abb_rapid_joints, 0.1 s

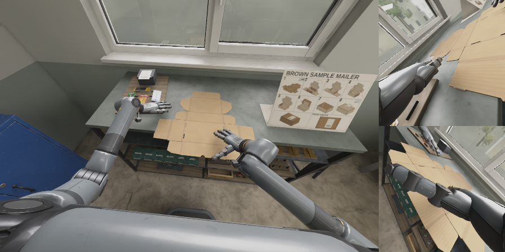R joints -7 50 -34 136 17 -60 29, 429 -150 879, 4 2 -100, 89 44 5, 96, tips 125 10 37, 33 144 95, 6 152 102, -22 144 97. L joints 19 26 -5 86 57 -63 -38, 638 248 856, 13 -15 -98, -72 67 -20, 28, tips 58 -103 74, 33 -143 97, 6 -153 101, -22 -144 97. Torso joints 696. Base. Head 5 52. Camera 125 6 1444, 61 5 -79, 9 -100 0
T_ROB_R: MoveAbsJ [-6.5,49.6,-33.8,135.6,16.6,-60.2,28.8], vmax, fine, tool0;
T_ROB_R: g_MoveTo 96.0;
T_ROB_R: Set_thumb [125.2,10.4,37.1];
T_ROB_R: Set_index [33.5,143.9,95.5];
T_ROB_R: Set_middle [5.6,152.4,101.5];
T_ROB_R: Set_ring [-21.9,144.0,96.6];
T_ROB_L: MoveAbsJ [18.9,26.4,-4.8,86.5,57.2,-63.4,-37.9], vmax, fine, tool0;
T_ROB_L: g_MoveTo 28.2;
T_ROB_L: Set_thumb [58.2,-103.1,74.1];
T_ROB_L: Set_index [33.3,-142.6,97.0];
T_ROB_L: Set_middle [5.6,-153.1,101.4];
T_ROB_L: Set_ring [-21.8,-143.9,97.1];
Set_torso [696.3];
Set_base [0.0,0.0,0.0];
Set_head [5.1,52.0];

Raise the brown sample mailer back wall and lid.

T_ROB_R: MoveAbsJ [-7.5,43.3,-42.0,134.6,4.9,-57.7,29.7], vmax, fine, tool0;
T_ROB_R: Set_thumb [125.3,10.5,37.1];
T_ROB_R: Set_index [33.5,143.9,94.5];
T_ROB_R: Set_middle [5.6,152.6,102.0];
T_ROB_R: Set_ring [-22.0,143.8,96.5];
T_ROB_L: MoveAbsJ [25.2,25.8,-2.3,71.9,71.1,-61.1,-57.5], vmax, fine, tool0;
T_ROB_L: g_MoveTo 28.1;
T_ROB_L: Set_thumb [57.9,-103.2,74.1];
T_ROB_L: Set_ring [-22.2,-143.3,97.5];
